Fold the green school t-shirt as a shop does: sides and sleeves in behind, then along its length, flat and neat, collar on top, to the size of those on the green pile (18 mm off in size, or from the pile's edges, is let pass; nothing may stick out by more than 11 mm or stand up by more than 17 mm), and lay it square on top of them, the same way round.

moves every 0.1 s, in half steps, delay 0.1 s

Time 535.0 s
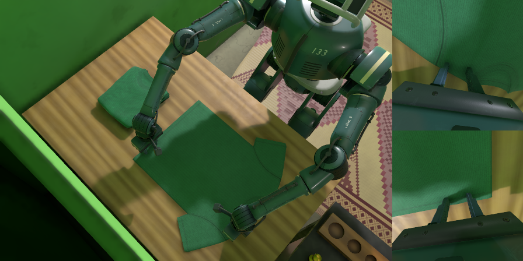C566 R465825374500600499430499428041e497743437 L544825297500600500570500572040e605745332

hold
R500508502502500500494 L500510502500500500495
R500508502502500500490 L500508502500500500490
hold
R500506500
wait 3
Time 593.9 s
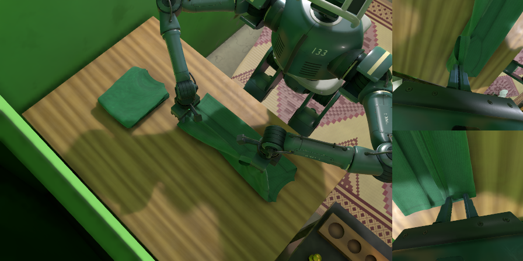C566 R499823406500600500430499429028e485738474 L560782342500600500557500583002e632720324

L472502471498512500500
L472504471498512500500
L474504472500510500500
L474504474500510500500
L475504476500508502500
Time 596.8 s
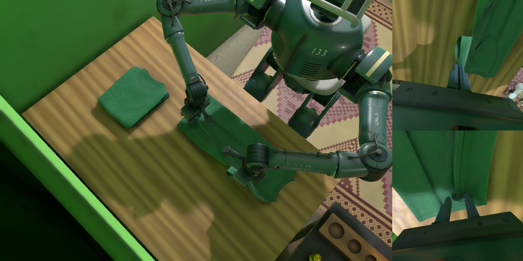C566 R508824405500600500430500428029e485738470 L548783330500600500570500572002e623723325

R500504502500500500495
hold
R501500504500500500495
R502500502
R502500502500500500496
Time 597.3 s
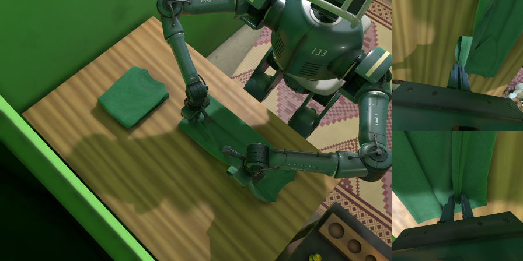C566 R508825405500600500430499428017e485738470 L548783330500600500570500572002e623723325

hold
R502500502500500500496
R502500502
R502500502500500500497
R502502502
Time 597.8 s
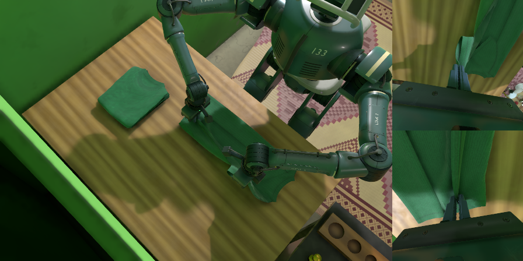C566 R509824405500600499430499428004e485738470 L548783330500600500570500572002e623723325

R502502502500500500504
hold
R502500500
R502500500502500500495
hold
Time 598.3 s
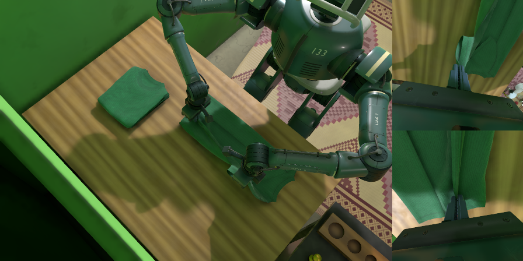C566 R509825406500600500430499428004e485738470 L548783330500600500570500572002e623723325

R500500500500500500500
hold
hold
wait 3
R498498500 L505500505
R496498499 L510500512498502500500
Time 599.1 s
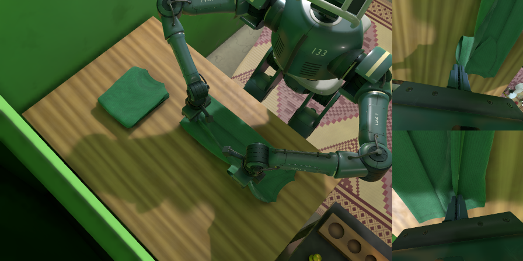C566 R509825406500600500430500428003e485738470 L548783330500600500570500572002e623723325

R496496499498500502500 L514500514498502502500
R496494499 L516502517498502502500e519492497
R494494497498500502500 L518502517498502502500e519490497
R494494497 L517504519498504502500
R494494499498500502500 L519504519498504502500
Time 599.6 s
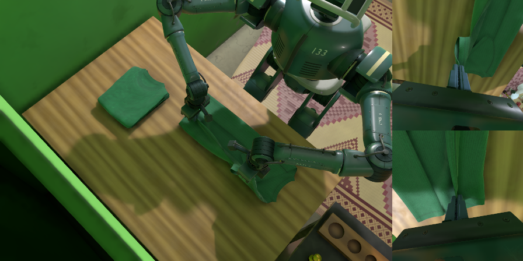C566 R508823405499600498430498429003e485738471 L552783334498600498571503570002e626722325

R494494499 L519506521497502504500
R492494499497500504500 L519506521497502504500
R492494499497500504500 L521506521497502504500
R492494499 L523506524498504502500
R492494499498500502500 L523508524495504503500
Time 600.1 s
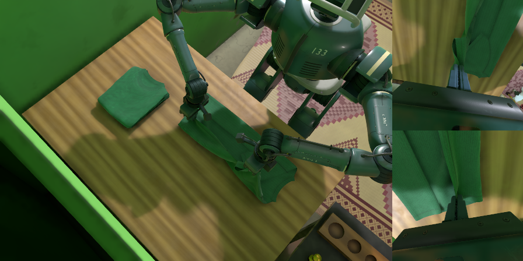C566 R506822405496600497430495428003e485737472 L558785340495600495572507569002e631722324

R492496499497500504500 L523510524495504503500
R492496499497500504500 L525510524497504504500
R492496501497500504500 L525512524498504502500
R490496500 L523516524496504501500e514498498
R490496500496500501500 L523518524495504503500e512498500
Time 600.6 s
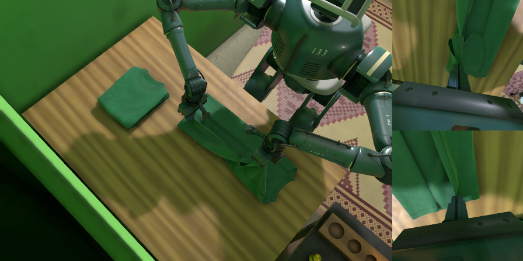C566 R504820405494600494430492429003e485736473 L564788346492599492575511566002e636723323

R490496498495500503500 L523518524495504503500
R490496498 L525520524495504503500
R490498500497500504500 L523524522495504503500
R488498500495500503500 L523524522497504504500
R488496500495500503500 L521524521497504504500
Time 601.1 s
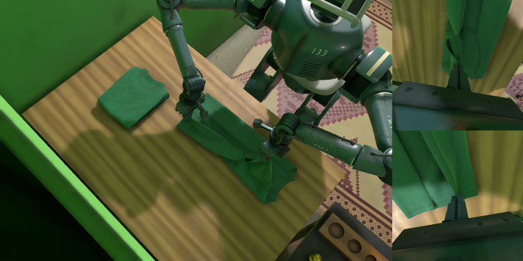C566 R501820405491599491431488429003e485736476 L570793352489599488576516563002e639724322

R488496500497500504500 L521524521495504503500
R488498500497500504500 L519526519495504503500
R490500500497500504500 L519526519495504503500
R491500503495500503500 L517526519495504503500
R493500503495500503500 L518528517495504503500
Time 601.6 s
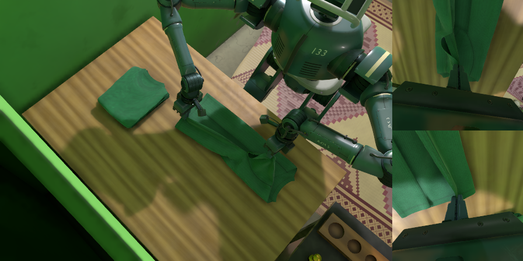C566 R498819405489599489431484429003e484736478 L575800358485598485578521559002e640727322

R495500503497500504500 L516530515495504503500
R497502504497500504500 L514530512495502503500
R497504506495500503500 L514530512495502503500
R497506506495500505500 L510528512e490512500
R499506504495500505500 L509528509498502502500
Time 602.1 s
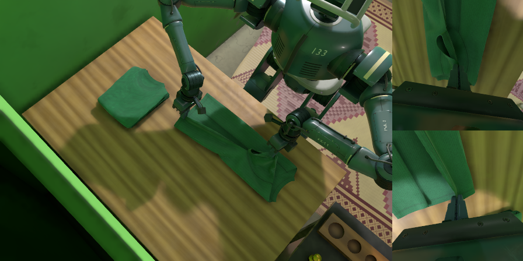C566 R497820406486598485432479430003e485736480 L579808361482597482579525556002e640732321

R500506502495500503500 L507528507495502503500
R502508502497500504500 L509528507
R501508504 L507526505498500502500
R502506502498500502500 L505526505498500502500
R500506502 L503524505
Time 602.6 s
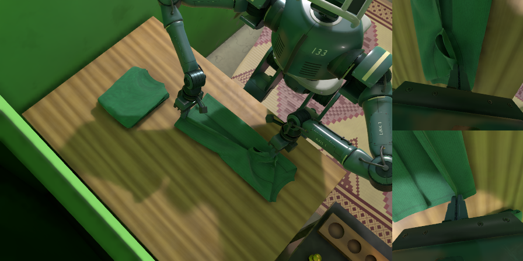C566 R498821407483597483432475430003e485737481 L581815363480596479579528555002e638736321

R502506502498500502500 L504524503498500502500
R502506502 L504522501497500504500
R502506502 L504520503
hold
L500504500
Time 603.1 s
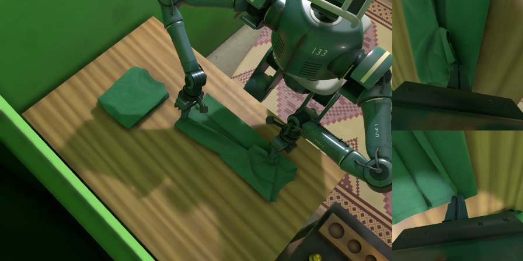C566 R498823407482597481433474431003e485738482 L582821364478595478578531555002e637741322

hold
hold
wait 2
R500496500 L498488498500500498500
R498494498 L494476497502498498500
R496492497502500498500 L491468495503498496500
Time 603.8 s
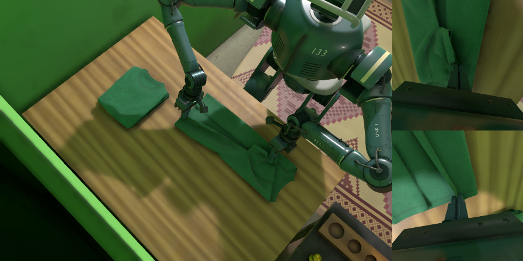C566 R498823407482597481433474431003e485738482 L582819364479595478578530555002e637741322

R496490497 L491466493505498497500
R496488497503500496500 L489464490505498497500
R497488495503500496500 L487462490505498497500e504468501
R495490495505500497500 L485460490505500497500e502466502
R495490495505500497500 L482460487505500497500
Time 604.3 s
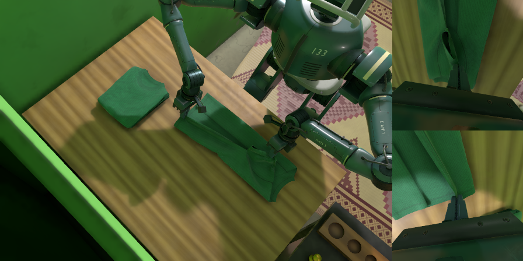C566 R497820407485597484432478430003e485737482 L579810362482597482578525558002e638734321

R495490495 L480464483505498495500
R495490495503500496500 L479466481507496495500
R495490493505500497500 L477464478507496495500
R493490493505500497500 L473464476507496493500
R493490493505500497500 L470466471507496493500
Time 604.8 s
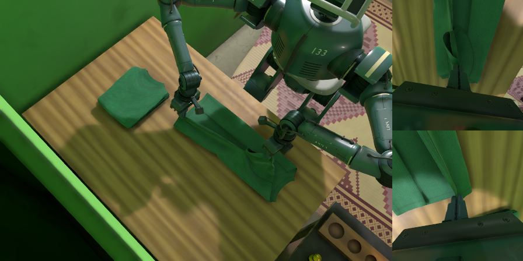C566 R496817405487598488431482429003e485735480 L573800357487598487577518561002e639727322

R491490493503500496500 L466470470507496493500
R491492491503500496500 L466476469507496493500
R491492491505500495500 L465482466507496493500
R491492491505500495500e500492486 L465490464507496495500
R491494491505500497500e502490486 L463494464507496495500
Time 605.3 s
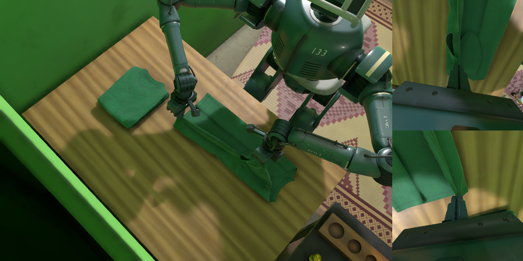C566 R493815403492599491431488429003e485734478 L564793348494600494576509565002e635725323

R491496491503500496500 L463498464505496495500e475498504
R491496491505500497500 L465500464505494495500
R491494491505500497500 L465496464505494497500
R493500493505500495500 L469502467505496497500
R493498493505500495500 L468502469503496496500
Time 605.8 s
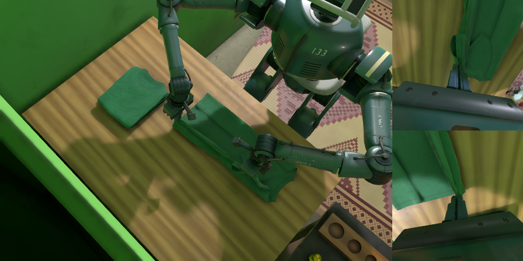C566 R491814401495600495430493429003e485732474 L555793339498600499573502568002e628725324

R493498493505500495500 L472506473502496498500
R493500495505500497500 L475514476500496498500
R495500495505500497500 L479520479500496500500
R497500495503500496500 L483524481500496500500
R497500495503500496500 L486520486
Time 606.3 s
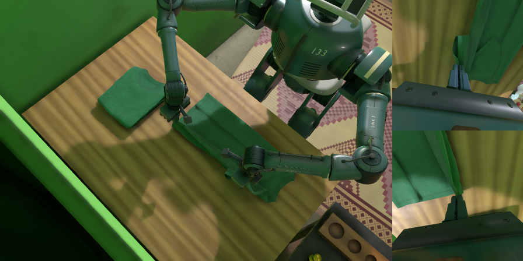C566 R489813399499600499430498429003e485733471 L548796332500600500571500571002e622728325

R500500500 L496510497498500502500
R503500505500500500500 L509500509
R505500507497500504500 L518494515497502504500e521486495
R505500507 L520494517497502504500
R507502507497500504500 L521494519498502502500
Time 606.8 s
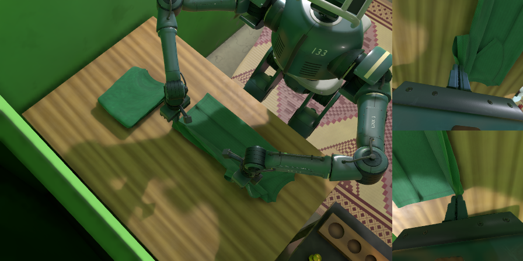C566 R490814399498600498430498428003e485733471 L550797333498600498571503570002e622728325

R509504507 L523496520498502502500
R509504509496500501500 L523498522495504503500
R507502509495500503500 L525500522495504503500
R509504509497500504500 L527500524495504503500
R509504507497500504500 L527500524495504503500
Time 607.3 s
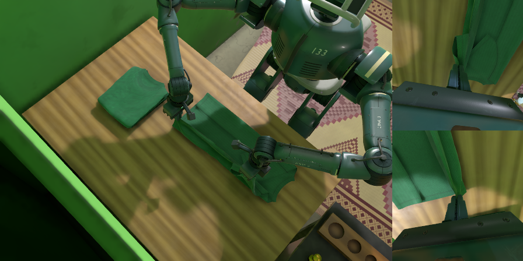C566 R492814401496600495430494429003e485733474 L556797339495600494573508568002e628727323

R509504509495500503500 L526504526495504505500
R509506509495500503500 L526508526495504505500
R511506510495500503500 L526514526493504505500
R509508509495500505500 L527520524493504505500
R509508509495500505500 L527522524493506505500e514500498
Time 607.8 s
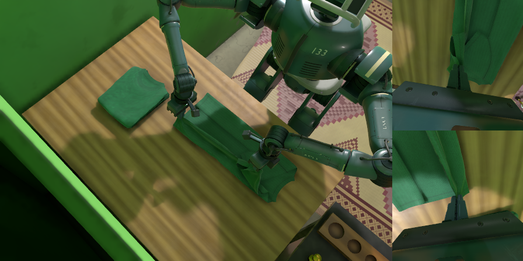C566 R494816404492599492431489429003e485733477 L563799346490599489575515565002e634727322

R509508509495500503500 L525524522493506505500
R509510509497500504500 L521524519493504505500
R507510507497500506500 L517524519495504505500
R505510505495500505500 L516526517495504505500
R505508505495500503500 L516526515495504503500
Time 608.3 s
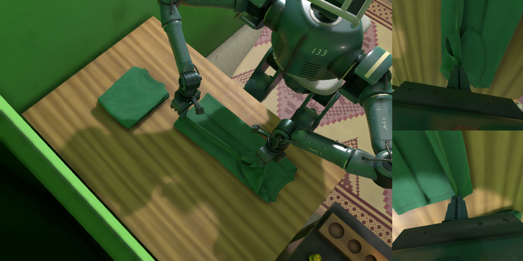C566 R496818406488599488431483429003e485734479 L568805351484598484577522560002e637728322

L511518508
R502502502
hold
hold
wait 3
R500500500498500502500
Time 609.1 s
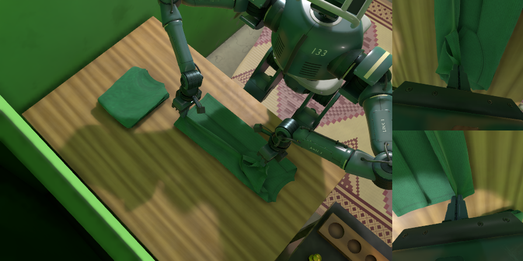C566 R497819407487598487431482430003e485735481 L570808352483597483577524559002e637731322

hold
R498498500500500500500 L498492502
R496496497502500498500 L496482501
R495494495502500498500 L493472503502500498500
R497494495502500498500 L492466501505498497500
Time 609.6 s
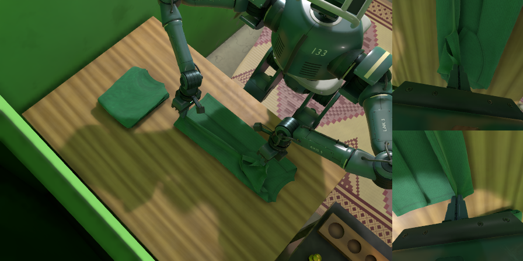C566 R497819406487598487431482430003e485735481 L570806353483597483577523559002e637730322

R495494493502500498500 L488464500505498497500
R493492493503500496500 L486466498505500495500
R493492493503500496500 L484466496505500495500
R493492493503500496500 L483468493505498495500
R491494491505500497500 L482472487505498497500
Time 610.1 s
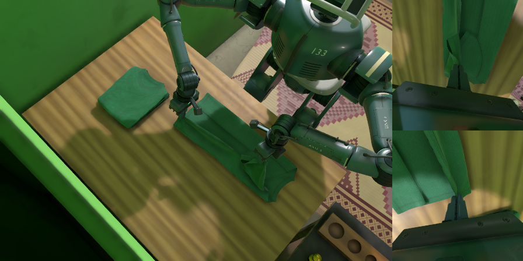C566 R495817405490599489431485429003e485734479 L566797352488598488577517561002e636725322

R491494491 L480476483505498495500
R491494491502500498500 L477478478505496495500e485488504
R491492491503500496500 L472480473505494495500e481486505
R489492490503500496500 L466482469507494495500
R490494488505500497500 L463486464507496495500
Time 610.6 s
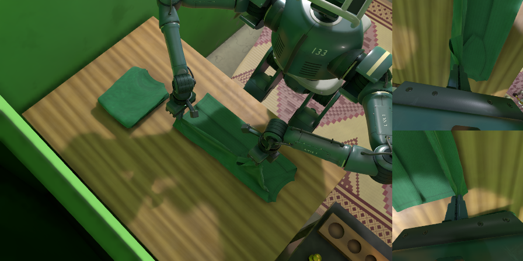C566 R493815402493599492431489429003e485733476 L560790347493599492576511565002e632722323

R490494488 L463490464505496497500
R490494488503500496500 L463492464505494497500
R489496490503500496500 L465498466505494497500
R489498490 L466504469503496496500
R489498490502500498500 L468508469502498498500
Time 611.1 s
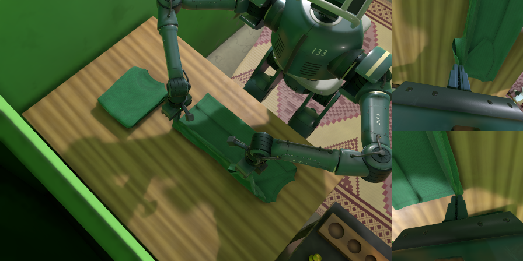C566 R490814399495600495430493429003e485733473 L550789337497600497573504568002e625723325

R489498490505500497500 L468508469502498498500
R491500491505500497500 L470512469502496498500e472506508
R493502491503500496500 L472514471e468504509
R493502491503500496500 L474516474500498498500
R493502493503500496500 L477516476502498498500
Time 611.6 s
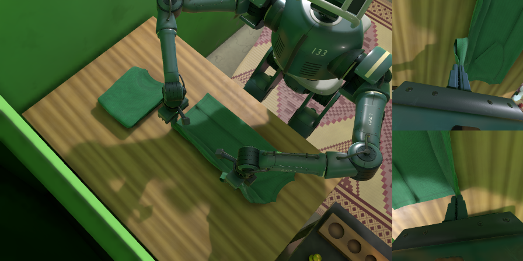C566 R487814397498600498430497429003e485734470 L542791329499600498571502570002e618725327

R493502495502500498500 L479516479502496498500
R495502495502500498500 L481514481
R497500495502500498500 L486510486
R498500498 L493506493
hold
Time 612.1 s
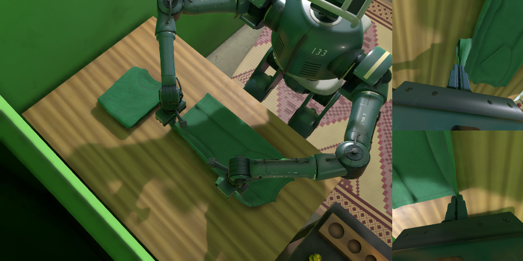C566 R486814395500600500430500429003e485734467 L538795324500600500570500571002e612729329

hold
hold
hold
R502500502 L507496505
R503500505500500502500 L512494512
R503500507498500502500 L516494517500502502500
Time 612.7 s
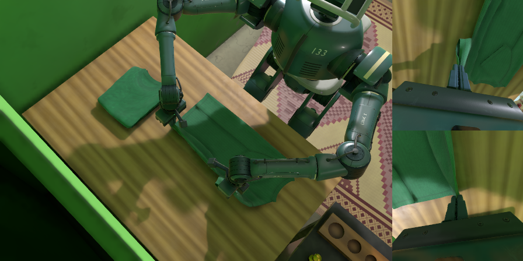C566 R486814396500600500430500429003e485734467 L539795325500600499570501571002e612729328

R505500507498500502500 L518494517
R505500507498500502500 L520496517498502500500
R507500507498500502500 L521496519498504500500
R505500509498500502500 L523496522
R507500509497500504500 L523496522500502502500
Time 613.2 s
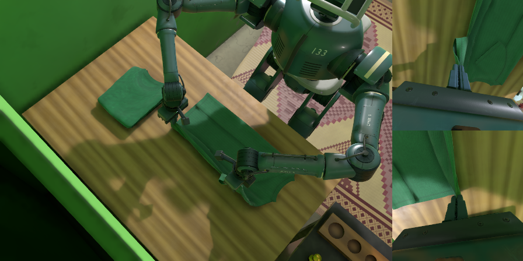C566 R488814397498600497430497429003e485734470 L544793330499600498572503569002e617727326

R507500507497500504500 L523496524498502502500e521486495
R507500507497500504500 L523498524498504502500
R507500509497500504500 L524500526498504502500
R509500509497500504500 L526502526497504504500
R509500509496500501500 L528502527495504503500
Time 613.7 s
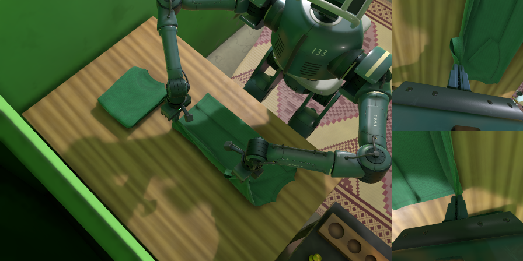C566 R489814400494600495430492429003e485734473 L550793336496600496574506567002e623725325

R509500509496500501500 L528506527495504503500
R509502509497500504500 L526508526495504503500
R511504508497500504500 L526510526495504503500
R509504509497500504500 L528512527495504503500
R508506511497500504500 L526514526495504503500e514496498
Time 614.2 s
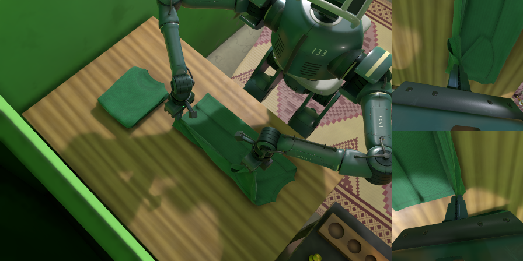C566 R492814402492599492431488429003e485733476 L557795343492599491576511564002e629725323

R509506509495500503500e500494510 L524516526495504503500
R509508509495500503500 L525516524495504505500
R509506507 L525518524495504505500
R509506507497500504500 L523518524495504503500
R507508509497500504500 L523524524495504503500
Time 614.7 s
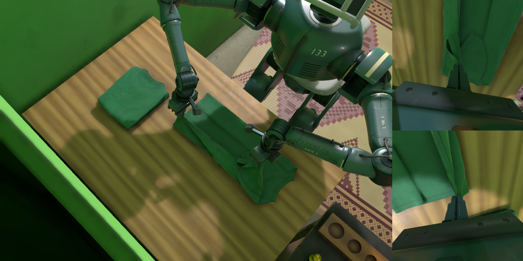C566 R494816404489599489431484429003e485733479 L563799350488598487577518561002e633726323

R507508509495500503500 L521526521495502503500
R507508507 L519528519495502503500
R505510505497500504500 L518528517495502503500
R505510505497500504500 L514530514495502505500
R507508507495500503500 L512528512495502505500e496512499
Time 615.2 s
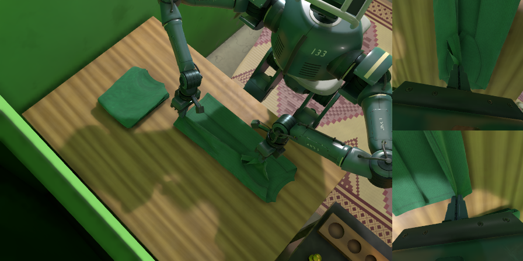C566 R496818406486598486432480430003e485734481 L569806355484597483578523558002e634729322

R505508507495500503500 L510528512495502503500e492508499
R505508505497500504500 L509528509495502503500
R504510503 L509528507497502504500
R503510505498500502500 L507526507497502504500
R503508505497500504500 L505524507
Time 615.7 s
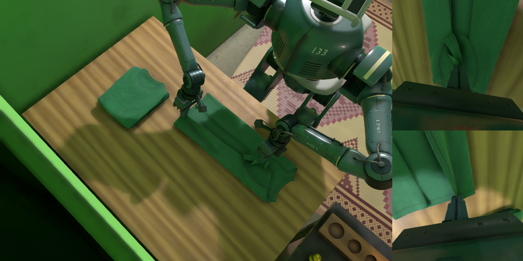C566 R497821408484597483432477430003e485735481 L571814358481596480578527556002e633733322

R503508505497500504500 L505524507495502503500
R502506502498500502500 L504522503
R502504502498500502500 L502520502
L500512500
R500502500 L500504500498500502500
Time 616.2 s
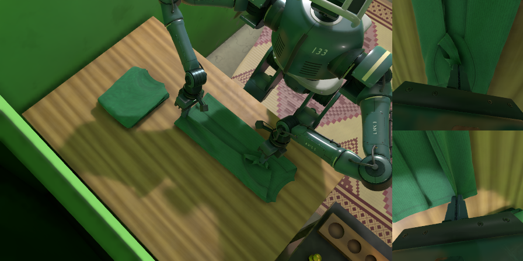C566 R498822409482597481433474431003e485736482 L572819359479595478578530555002e632737322

hold
L502500500500500500500
L500500500
hold
hold
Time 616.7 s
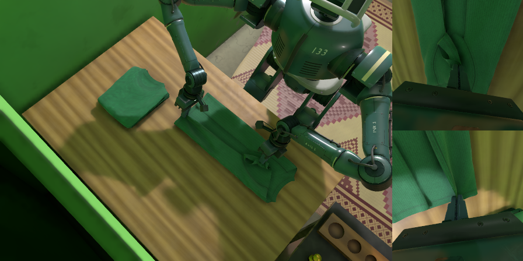C566 R498822409482597481433474431003e485736482 L572820359478595478578530555002e632738322

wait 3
L504498503500496502500
L505498507500490502500
L507498509500486502500
L507498509500484502500
L506498511497484504500
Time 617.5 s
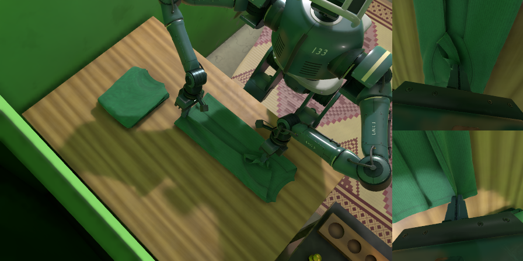C566 R498822409482597481433474431003e485736482 L573819360479595476573531561002e631738322

L508498513497482504500
L508498513499480504500
L506500513499478504500
L506502513497478504500
L506502513497478504500e474512508
